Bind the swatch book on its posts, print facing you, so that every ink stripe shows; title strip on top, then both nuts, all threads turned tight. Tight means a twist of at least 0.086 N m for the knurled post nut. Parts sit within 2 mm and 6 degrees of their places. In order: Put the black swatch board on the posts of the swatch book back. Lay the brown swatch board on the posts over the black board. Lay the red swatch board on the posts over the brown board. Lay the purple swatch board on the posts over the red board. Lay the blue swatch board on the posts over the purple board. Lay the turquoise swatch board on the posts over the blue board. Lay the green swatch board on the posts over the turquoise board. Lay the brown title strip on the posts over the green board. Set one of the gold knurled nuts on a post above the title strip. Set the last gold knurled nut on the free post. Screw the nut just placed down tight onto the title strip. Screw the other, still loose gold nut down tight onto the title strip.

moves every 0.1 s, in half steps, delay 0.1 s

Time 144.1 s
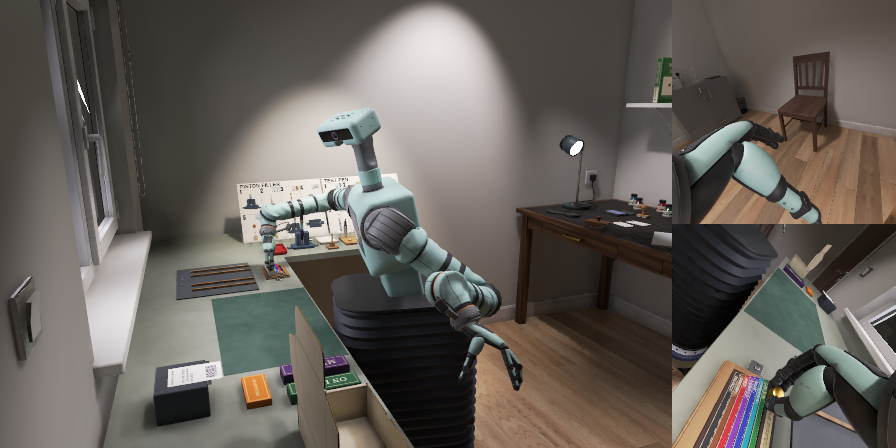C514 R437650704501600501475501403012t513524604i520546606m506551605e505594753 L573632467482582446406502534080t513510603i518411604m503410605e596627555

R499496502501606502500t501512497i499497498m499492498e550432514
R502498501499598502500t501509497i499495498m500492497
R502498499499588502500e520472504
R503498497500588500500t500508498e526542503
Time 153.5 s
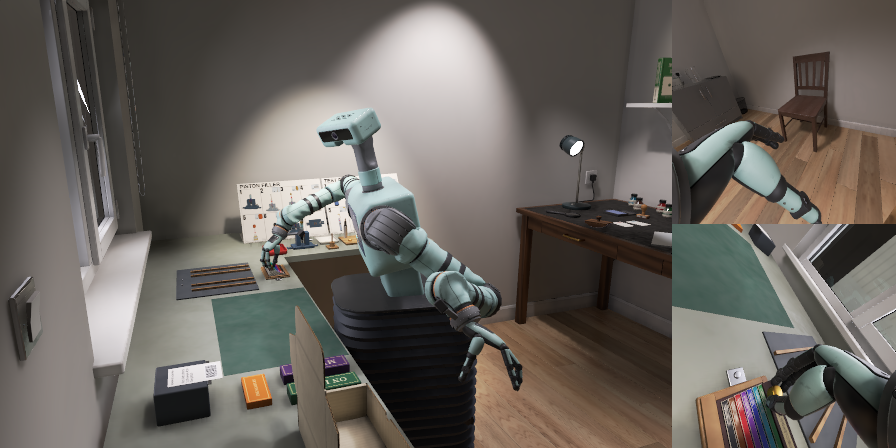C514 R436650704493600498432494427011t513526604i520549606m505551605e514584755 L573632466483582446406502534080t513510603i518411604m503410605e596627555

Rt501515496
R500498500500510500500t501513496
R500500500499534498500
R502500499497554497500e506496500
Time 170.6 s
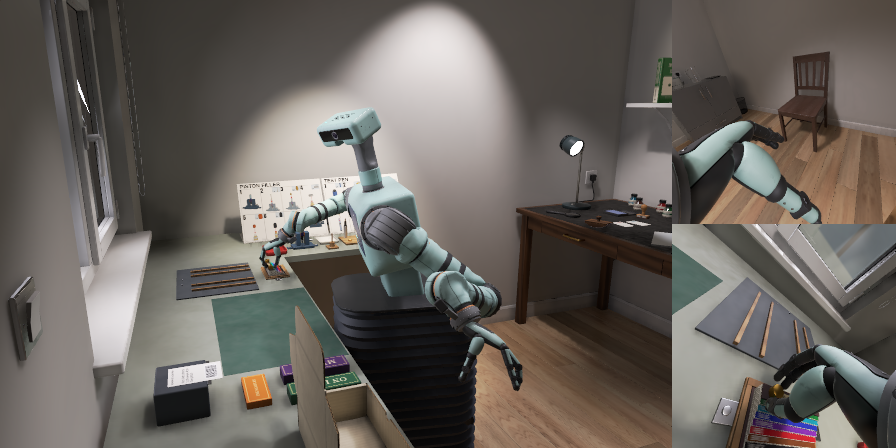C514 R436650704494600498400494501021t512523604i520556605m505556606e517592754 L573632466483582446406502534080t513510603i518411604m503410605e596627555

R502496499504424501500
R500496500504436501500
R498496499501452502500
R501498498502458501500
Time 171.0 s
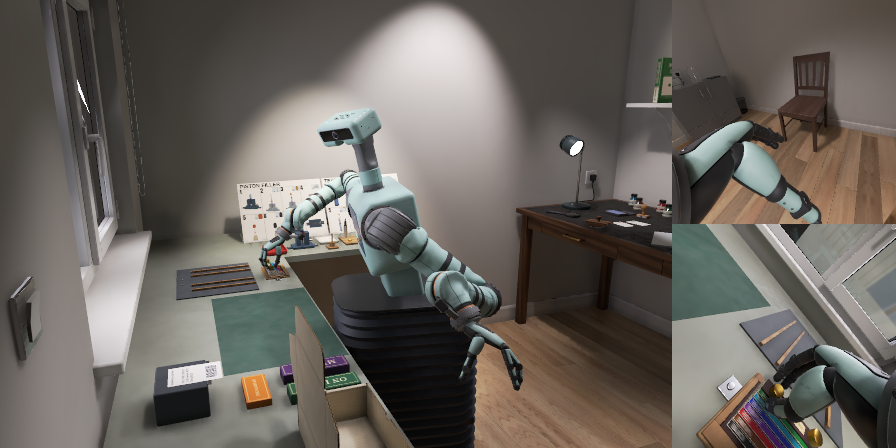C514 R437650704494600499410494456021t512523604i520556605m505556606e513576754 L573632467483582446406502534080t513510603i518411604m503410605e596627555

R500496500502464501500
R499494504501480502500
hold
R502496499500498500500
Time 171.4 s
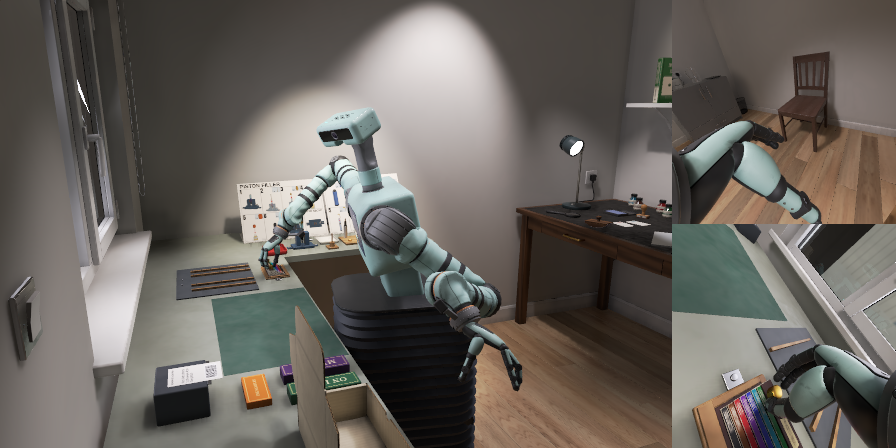C514 R436650704493600498424494435021t512523604i520556605m505556606e505563751 L573632466483582446406502534080t513510603i518411604m503410605e596627555

Rt500502500i500497500m500497500
Rt500504500i500495500m500494500
Rt500504500i500494500
Rt500504500i500494500m500494500
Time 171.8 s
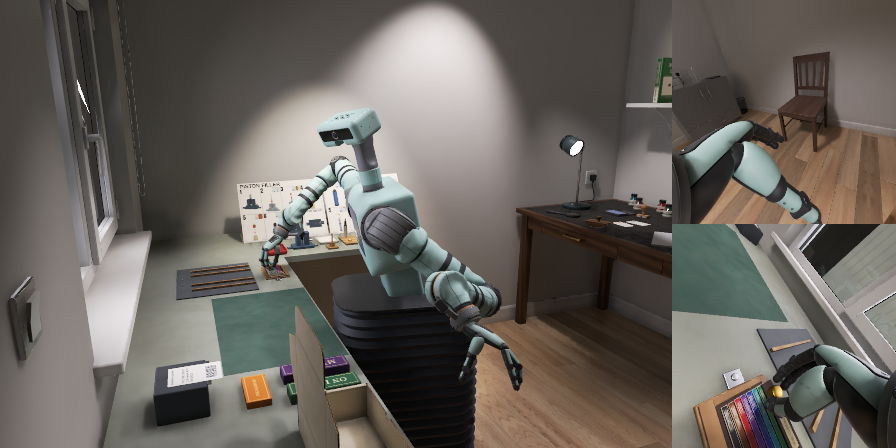C514 R436650704493600498425494434017t513524604i520553606m505554606e505564751 L573632467483582446406502534080t513510603i518411604m503410605e596627555

Rt500499500i500494500m500494500
Ri500494500m500499499
Rt501510497i499496498m500495497
Rt502520493i498493496m500491495
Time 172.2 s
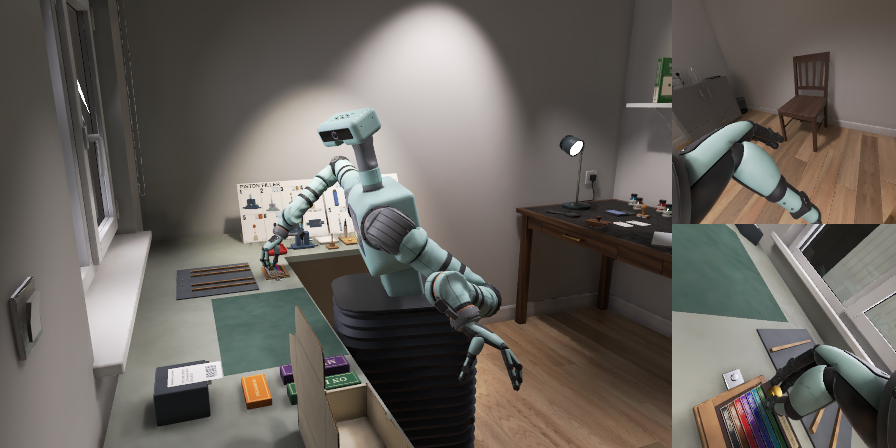C514 R436650704493600498425494434012t512524605i521548606m505550606e505564751 L573632466483582446406502534080t513510603i518411604m503410605e596627555

R502498501500502500500t503523491i497492495m499489494
R501498502500514500500t502518494i498493497m499491496
R502498501500526500500t501516495e490478491
R501498496498530499500t501518493i498490496m500490495e506504502
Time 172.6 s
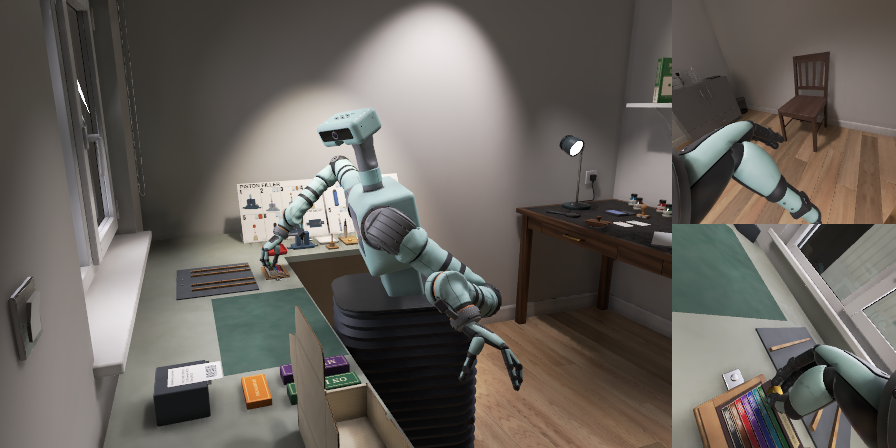C514 R436650704493600498422494438008t514528604i520548605m505550605e505563750 L573632467483582446406502534080t513510603i518411604m503410605e596627555

R501498498496538499500t501520492i497490496m500488494e536560521
R501498502496548499500t503523490i498490496m500487493
R501498504496552499500
R501498502498550499500m499486493
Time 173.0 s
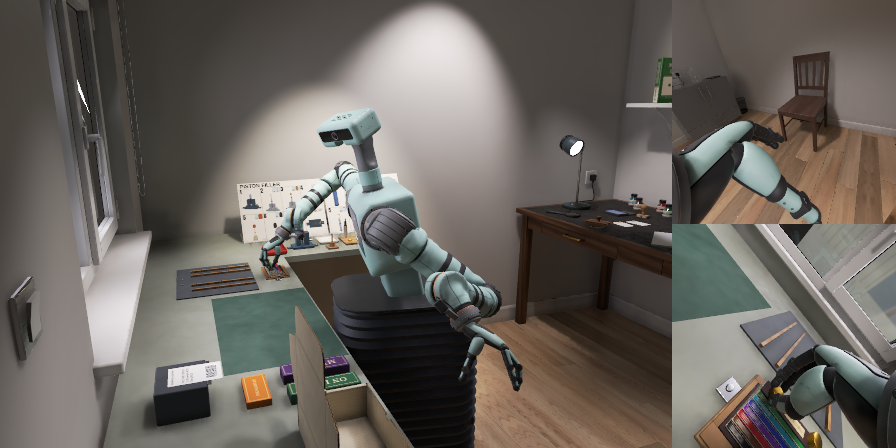C514 R436650703494600498407494463007t510528603i520546604m505551605e511572753 L573632466483582446406502534080t513510603i518411604m503410605e596627555

R502500501498546499500t506522491i497492497m498485493
R500500500498542501500
R501500502498536499500
R501500502498532499500
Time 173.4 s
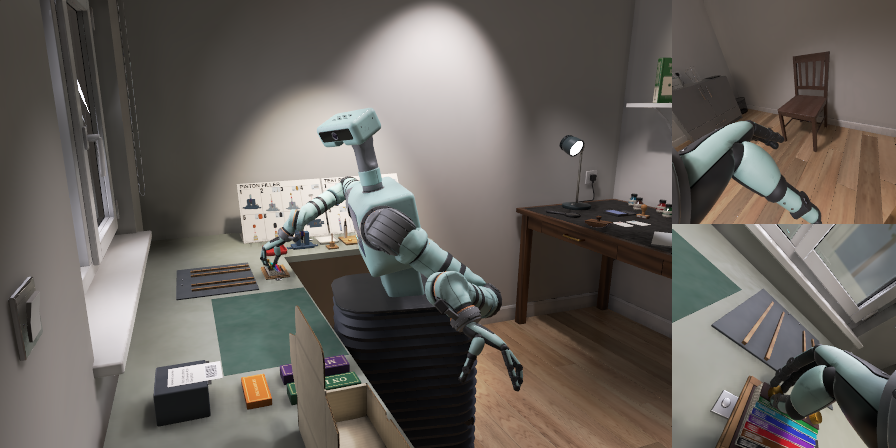C514 R436650704493600499400493498006t509529603i520546605m504550605e514587755 L573632466483582446406502534080t513510603i518411604m503410605e596627555

R500500500498524499500t504511497i499495498m501493497
Rt500499500i500499500m501500500
Ri500501500m500501500
Rt500499500i500502500m499502500
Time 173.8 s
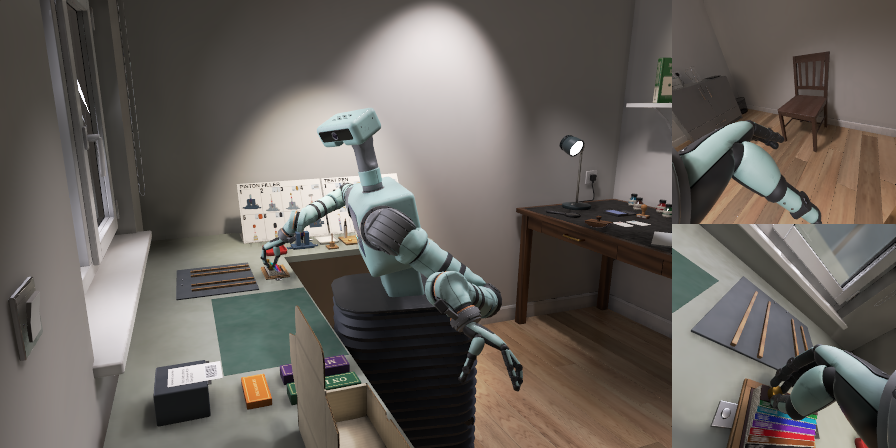C514 R436650704493600499401493515008t509528604i521546605m504551606e513592754 L573632466483582446406502534080t513510603i518411604m503410605e596627555

Rt501499500i500502500m499502500
Rt501498500i500503500m500503500
R502498501t502494500i500508500m501505500
Rt503495501i500509500m501504500
Rt503497501i499507500m501502500
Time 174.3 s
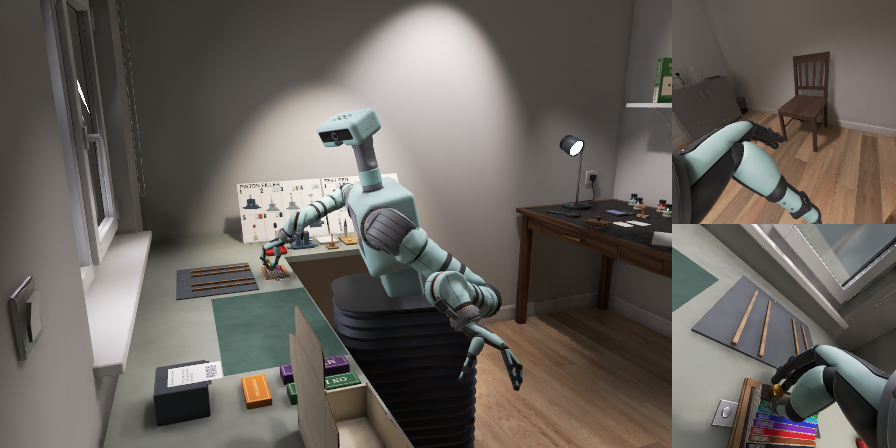C514 R436650704493600498401494515018t510523604i521553605m504556606e513592754 L573632467483582446406502534080t513510603i518411604m503410605e596627555

Ri499502500
hold
hold
R502496501502468501500t501501500i500499500
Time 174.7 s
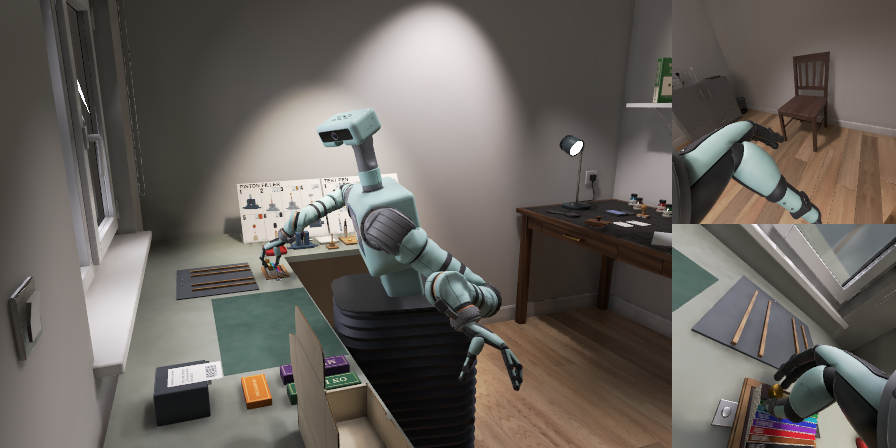C514 R436650704493600498401494515023t512522605i520557605m505557606e513592754 L573632466483582446406502534080t513510603i518411604m503410605e596627555

R502496501504436501500
R502496501504426501500
R501498498504426501500
R501498498504428501500
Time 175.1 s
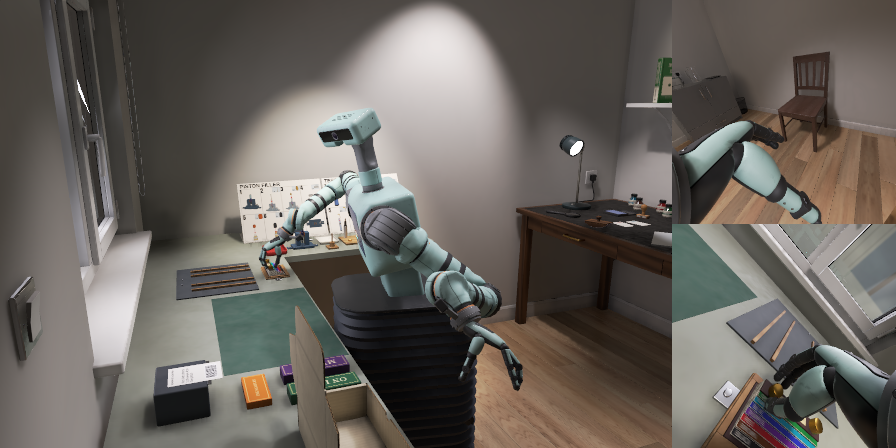C514 R437650704494600498407494463022t513522605i520556605m505557606e511573754 L574632467482582446406502534080t513510603i518411604m503410605e596627555

R500496500504432501500
R498494499501454502500
hold
R502496501500496500500
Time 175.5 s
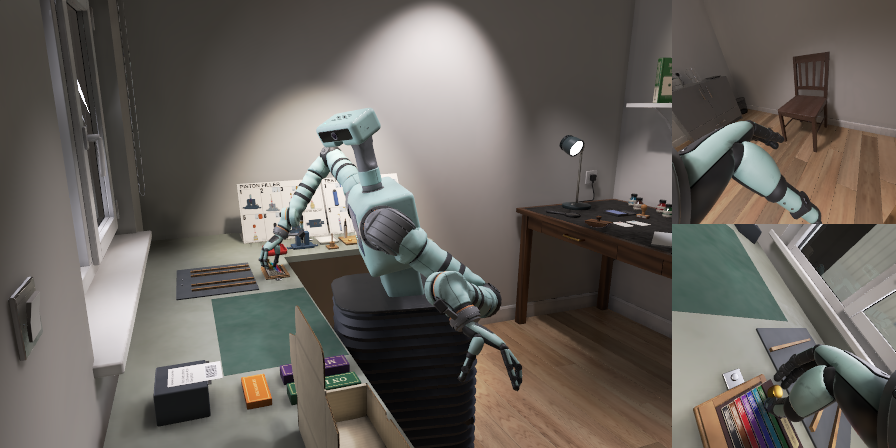C514 R436650704493600498425494435021t513522605i520556605m505557606e496551742 L573632466483582446406502534080t513510603i518411604m503410605e596627555

Rt500501500i500499500m501498500
Rt500505500i500495500m501494500
R501498498
Rt500505500i500495500m500494499
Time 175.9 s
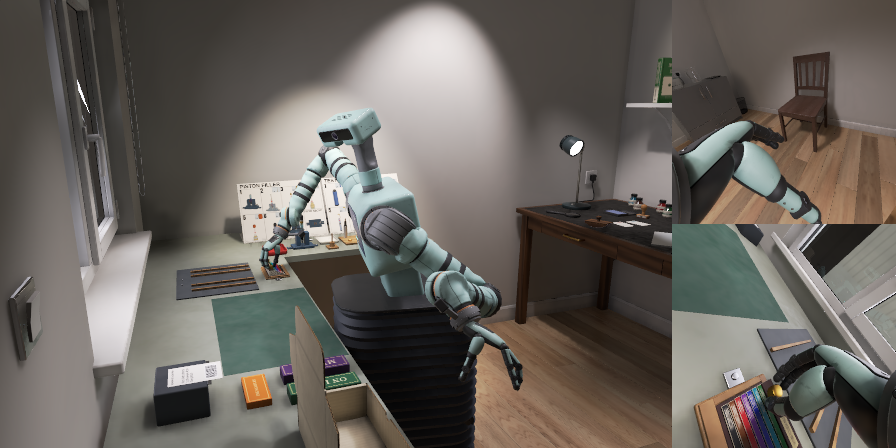C514 R436650704493600498425494434016t513525605i520554605m506553606e495550742 L573632467483582446406502534080t513510603i518411604m503410605e596627555

Rt499500500i500495500m500494499
Ri500495500m500499500
Ri500495500
Rt500503499i499498500m499498499
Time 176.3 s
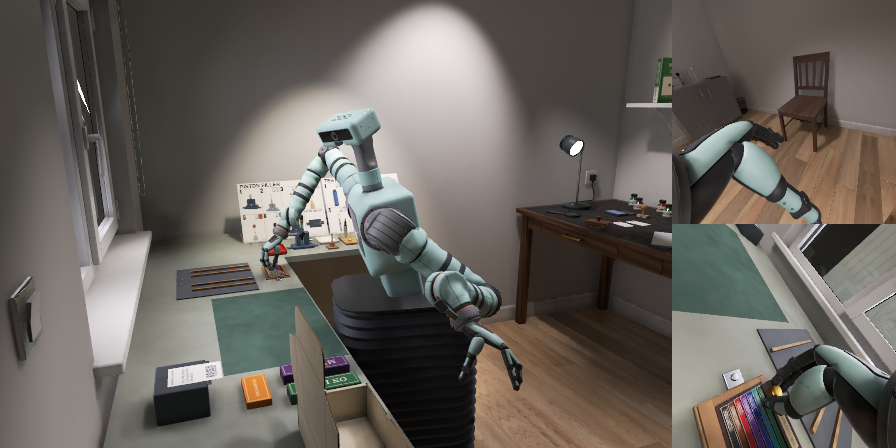C514 R436650704493600498425494434012t513525605i521549606m506550606e495551742 L573632466483582446406502534080t513510603i518411604m503410605e596627555

Rt501513496i499495498m499493497
Rt502520493i498492496m499489495
hold
R502496501500518500500
R502498501498540499500t501517494
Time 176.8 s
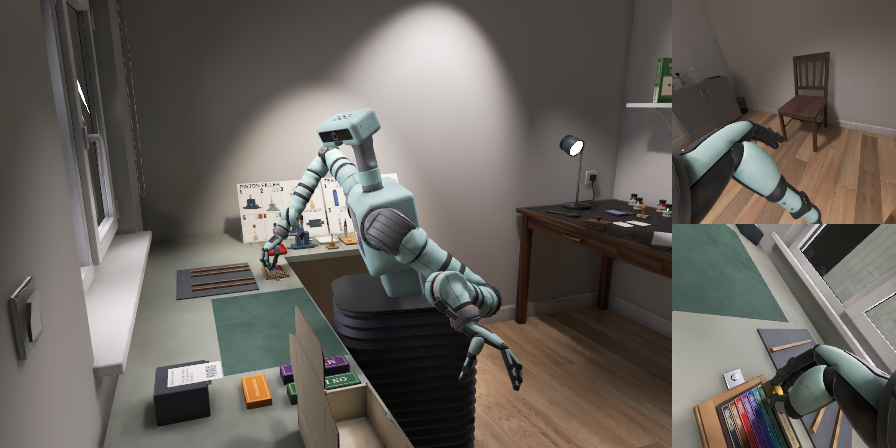C514 R436650704493600498424494436008t513527604i521548605m505549605e495551742 L573632466483582446406502534080t513510603i518411604m503410605e596627555

R504498501496552499500
R504496501496556499500t503519494i498492497m500489495
R500496500496554501500t504520492i497491496m499487493
R501496498498550501500t506522491i497489495m499485492
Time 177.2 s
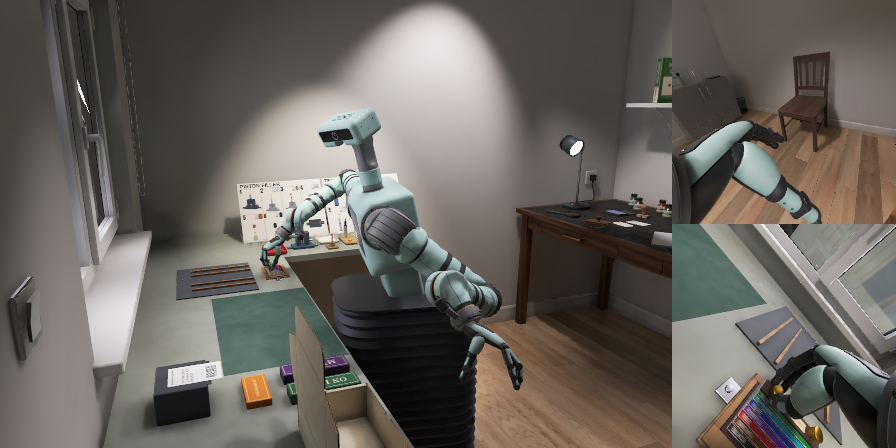C514 R437650704494600498405494470008t510529604i521547605m506551606e514578755 L574631467483582446406502534080t513510603i518411604m503410605e596627555

R501496498498544499500
R502498501498540499500i498490496
R501498502498536499500t506515494i498495498m500487494
R501498502498532499500t507517493m499486493
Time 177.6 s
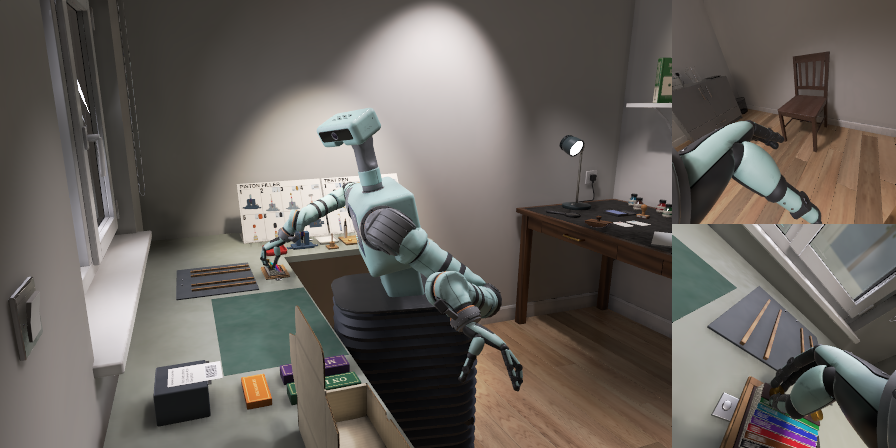C514 R436650703493600498400494506007t510529604i520545604m506551606e515593754 L573632466483582446406502534080t513510603i518411604m503410605e596627555

R501498502500520500500t507520492i498494497m499484492
R501498502500508500500t508522491i498492497m498483492
Rt504522491m498483491
hold
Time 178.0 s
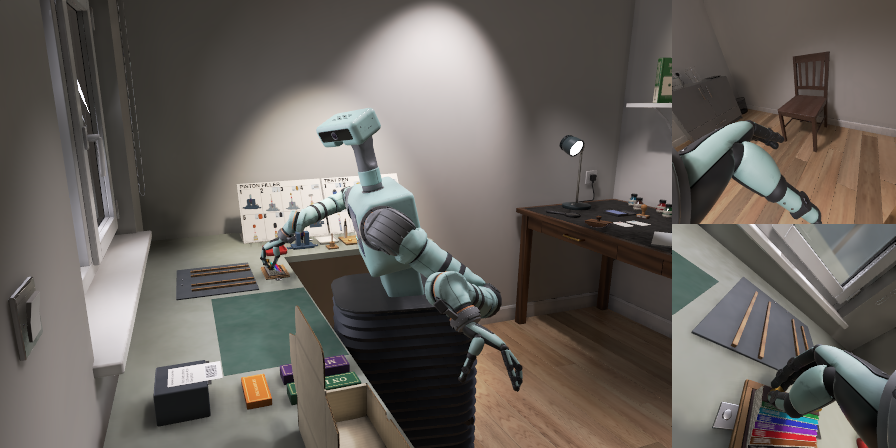C514 R436650703493600498401493516002t517533603i519544603m504551606e514596754 L573632466483582446406502534080t513510603i518411604m503410605e596627555

Rt496513494i499494498m503488494
Rt496509496m504491496
Rt496505498i499494498m503493497
Rt494494502i500502499m501500499
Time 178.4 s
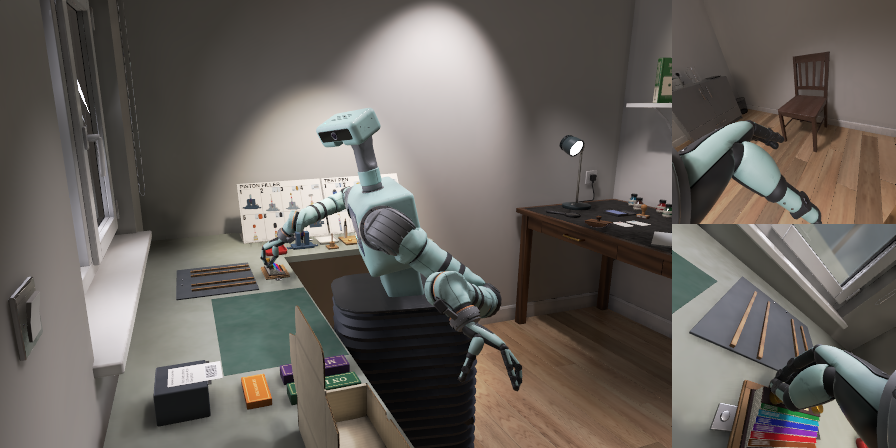C514 R436650704493600498401493516000t522541600i520545605m504547604e514596754 L573632466483582446406502534080t513510603i518411604m503410605e596627555

Rt492484504i500509500m501508500
Rt492481505i500510500m501509501
Rt491480505m501509501
Rt489480504m500505501
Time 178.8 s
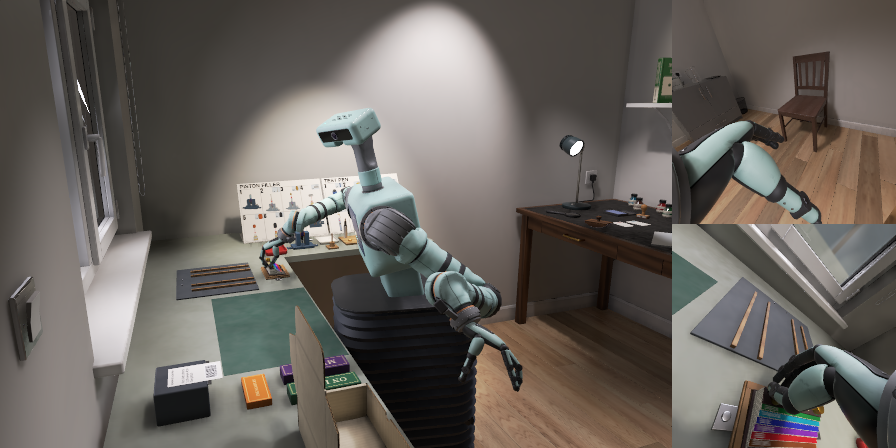C514 R436650703493600498401494516016t518527604i520556605m505556605e514596754 L573632466483582446406502534080t513510603i518411604m503410605e596627555

Rt491488501m500501500
Rt498498500
Rt501503500
hold
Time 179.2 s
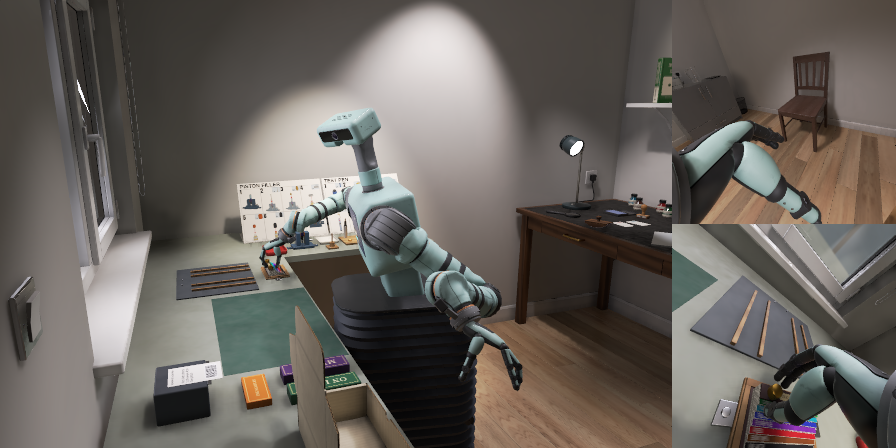C514 R436650704493600498401494516025t511519605i520557605m505557605e514595754 L573632467483582446406502534080t513510603i518411604m503410605e596627555

hold
R502498501502470501500t501502500
R504498501504438499500i500499500
R504498499506428502500
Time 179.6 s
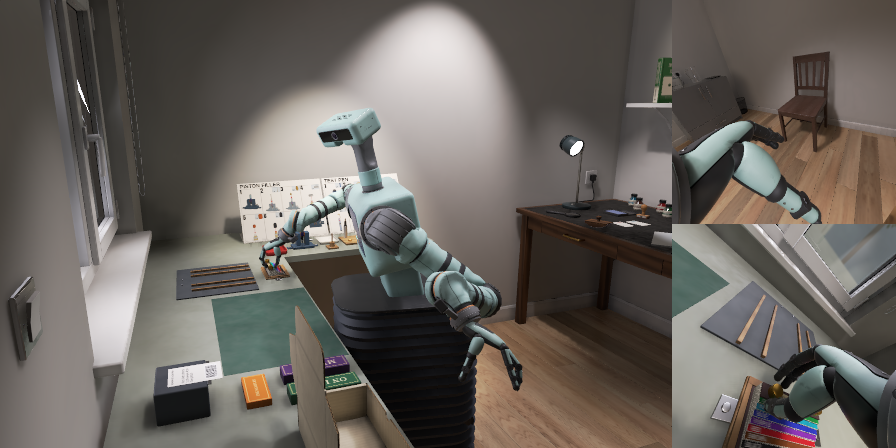C514 R437650704494600498400494499022t512522605i520557605m505557605e515593754 L573632466483582446406502534080t513510603i518411604m503410605e596627555

R502498499504428501500e474396495
R501496498504434501500
R498494499501440502500
R498496499501454502500
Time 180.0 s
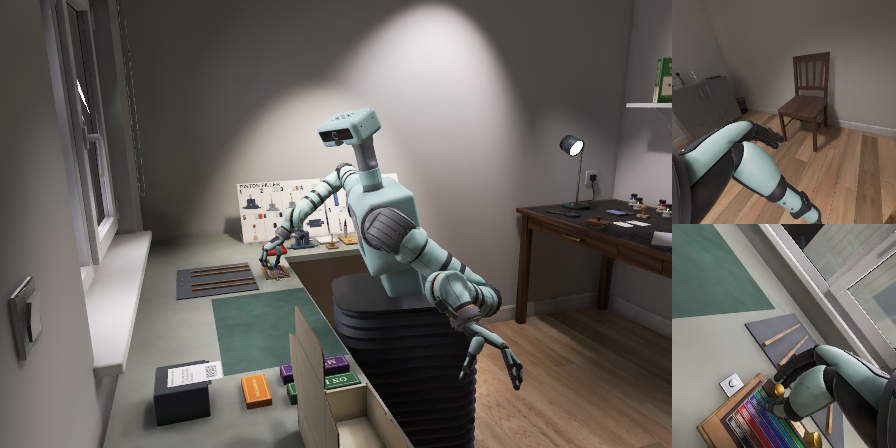C514 R437650704494600498417494444021t513522605i520556605m505557605e505563750 L573631467483582446406502534080t513510603i518411604m503410605e596627555

hold
R501496498
R501496502500498500500
Rt500506500i500496500m500495500
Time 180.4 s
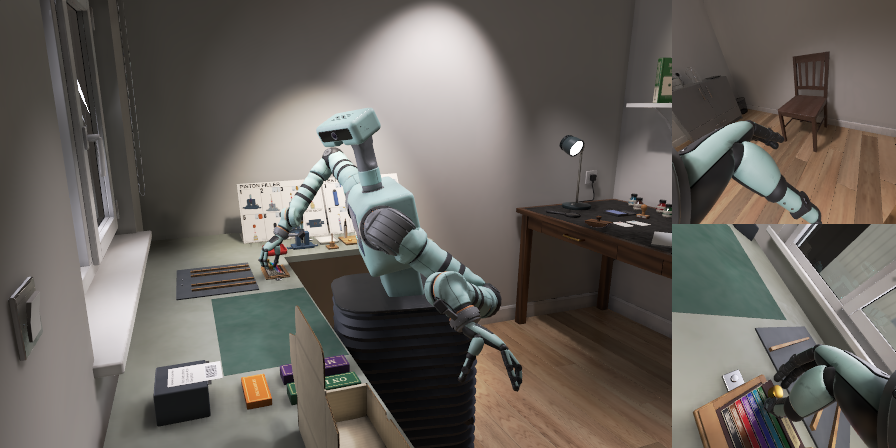C514 R436650704493600498423494437021t513522605i520556605m505557605e498553745 L573632467483582446406502534080t513510603i518411604m503410605e596627555

hold
Rt500506500i500496500m500495500
R502496499t500502500i500495500m500495500
Rt500500499m500499500
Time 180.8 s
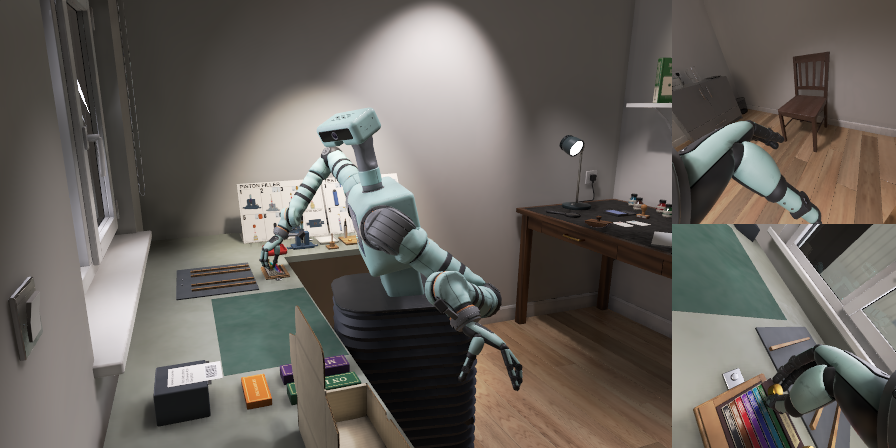C514 R436650704493600498423494437013t513527605i520552605m505552605e498553744 L573632466483582446406502534080t513510603i518411604m503410605e596627555

Rt500503499i500498500
Rt501510497i499498499m500497498
Rt502517495i498495498m499493497
hold
Rt502514496i499494498
R502498499498510499500
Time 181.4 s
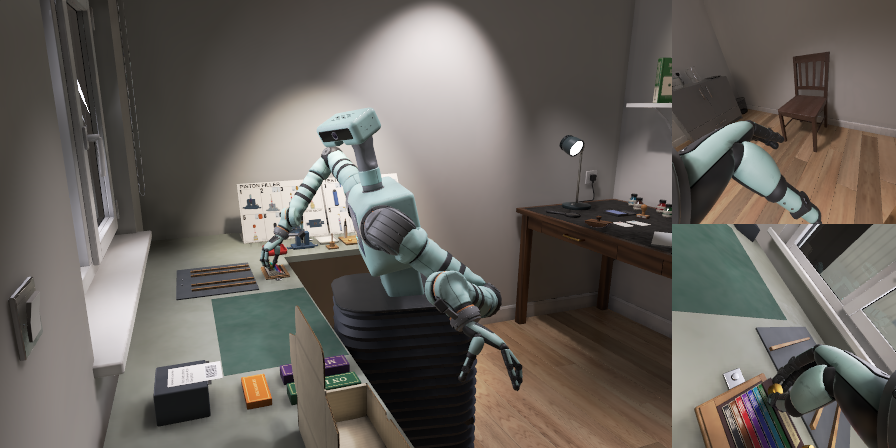C514 R437650704493600498423494437009t512529604i520551605m505551605e498553744 L573632467483582446406502534080t513510603i518411604m503410605e596627555

R502498499499532498500i499493498e577602558
R502496499496546499500t502514495
R502496501496552501500t502516494i499493497m500491496
R500496500498552501500t502517494i499492497m500490496
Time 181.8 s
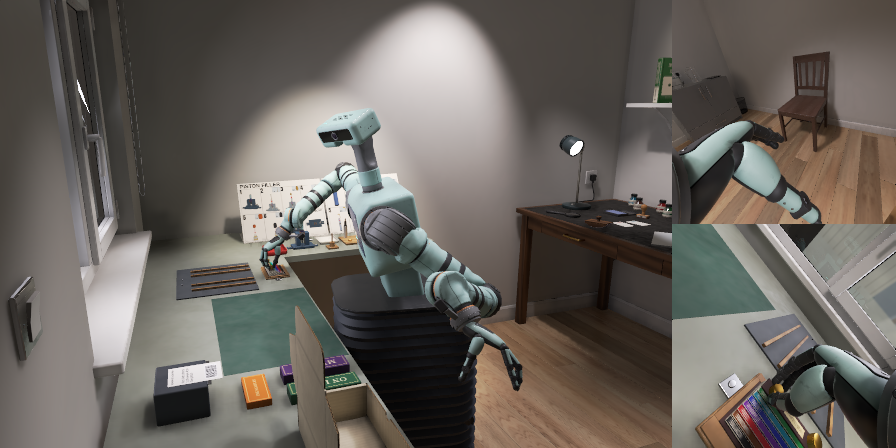C514 R437650704494600498407494463009t511530604i520550605m505552605e513577754 L573631467482582446406502534080t513510603i518411604m503410605e596627555

R499496498498546499500t503517493m500489495
R501496498498540499500t504515495m500491496
R501496498498538499500t505512496i498495498m500492497
R500498500498534499500
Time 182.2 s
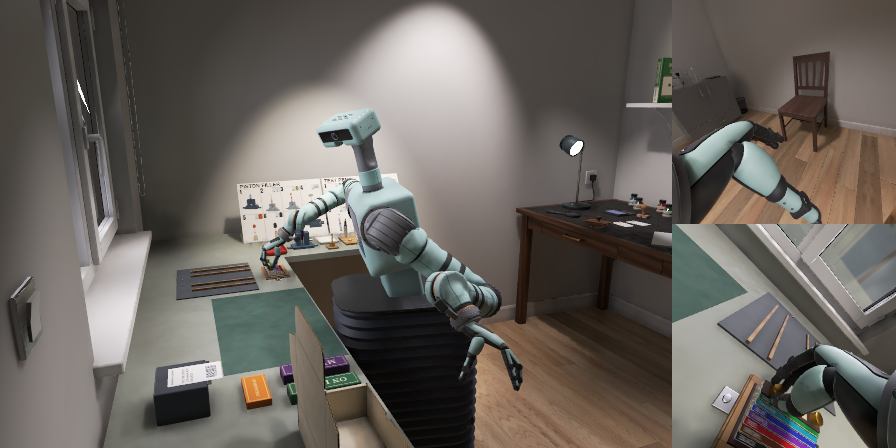C514 R437650704494600498401494492008t509530604i521549605m505552605e516587755 L573632466483582446406502534080t513510603i518411604m503410605e596627555

R502498501498530499500t507512496
R502496499500522500500t507513496i498494498
R501496498500510500500t508515495i498492497m500492496
Rt507512496i498493498m500493497
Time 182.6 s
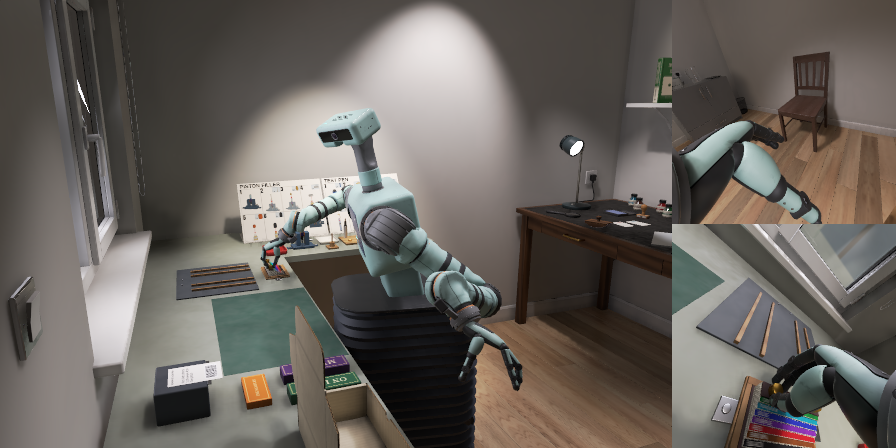C514 R437650704494600498401494511009t511530604i520550605m505551605e515594754 L573632467483582446406502534080t513510603i518411604m503410605e596627555

Rt505513496
Rt505515494i498492497m500492496
Rt502509497i499495498m500495498
Rt500501500i500499500m500499500
Rt500499500i500501500m500501500
Rt500499500i500502500m500502500
Rt501498500i500502500m500502500
Rt501498500i500503500m500503500
Rt501496500i500504500m500504500
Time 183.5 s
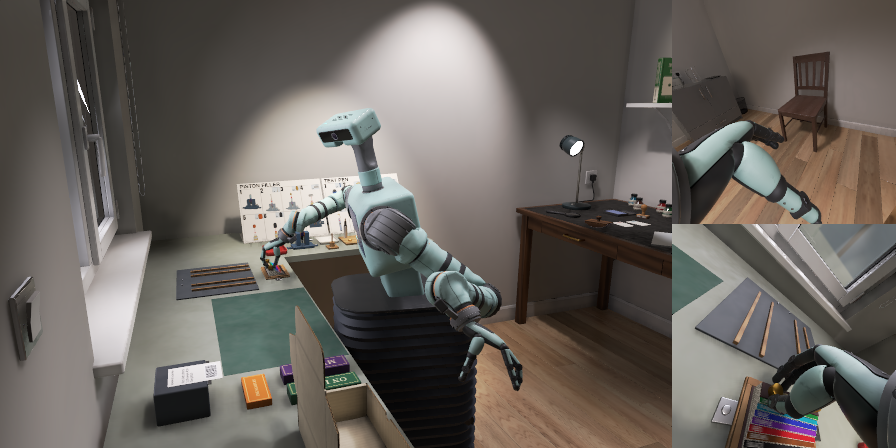C514 R436650704494600498401494512014t511526605i521553605m505553606e514594754 L573632467483582446406502534080t513510603i518411604m503410605e596627555

Ri500503500m500502500
hold
Ri499500500
Rt501499500
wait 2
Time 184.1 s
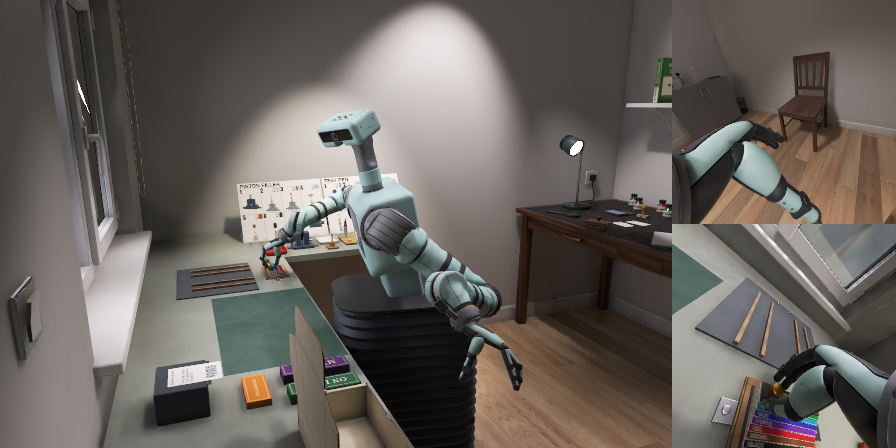C514 R436650704494600498401494512021t512523605i520556605m505556606e514594754 L573632466483582446406502534080t513510603i518411604m503410605e596627555

R502494499t500498500i500502500m501502500
R502490501
R502484501500488500500
R502478501502476499500
R499472504502470499500
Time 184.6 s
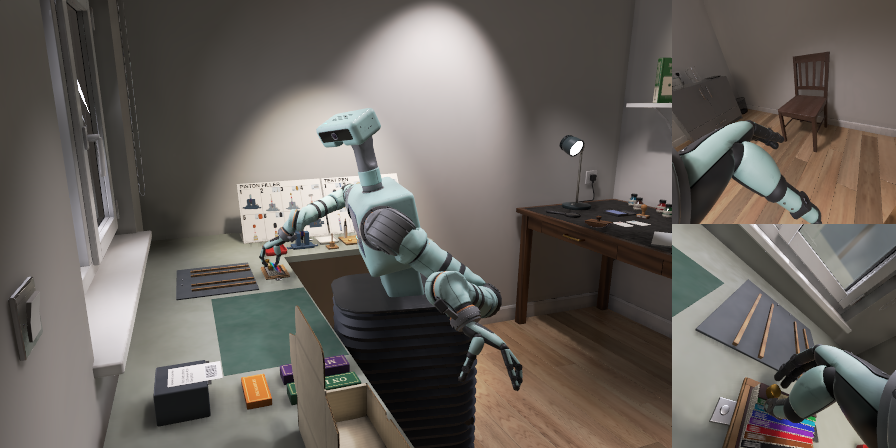C514 R437648704494600498400494505024t512521605i520558605m506558606e515589755 L573632467483582446406502534080t513510603i518411604m503410605e596627555

R497472510501466498500
R494480519501464498500
R493488525502464499500
R492494529502464499500
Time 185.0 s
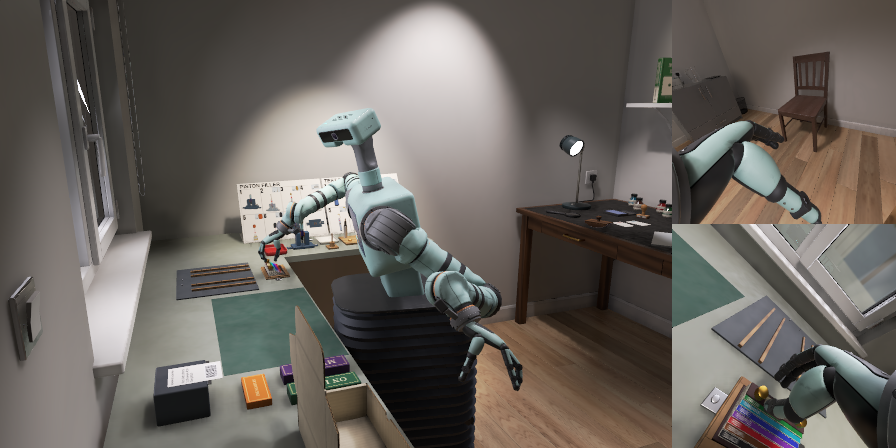C514 R436644707496600498402496479024t512521605i520558605m506558606e517578755 L573632466483582446406502534080t513510603i518411604m503410605e596627555

R491496531501464498500
R491496533502464499500
R491498533502466499500
R491500531502466499500
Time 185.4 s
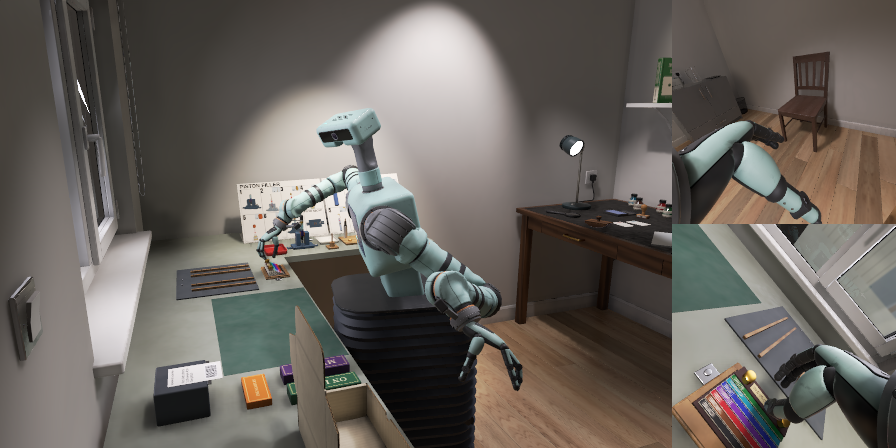C514 R434643713498600498410497456024t512521605i520558605m506558606e516573754 L573632467483582446406502534080t513510603i518411604m503410605e596627555

R492502529502464499500
R493508525502464499500
R494514519502464499500
R496514513500468500500
